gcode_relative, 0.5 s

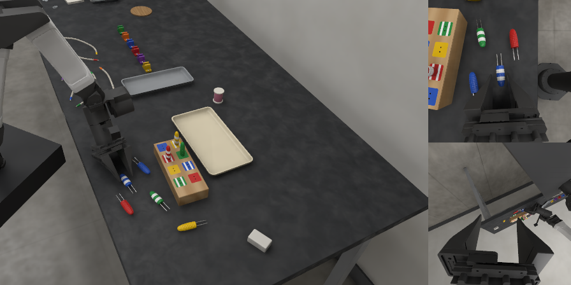R 251 -87 129, 21 69 -69, -57 66 49, 75. L 342 443 20, 50 -29 -82, -52 -86 -1, 32. Camera 750 -98 780, -22 69 -69, 92 38 8

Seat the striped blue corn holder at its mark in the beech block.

T2 G91 G1 X0.2 Y0.2 Z-2.4
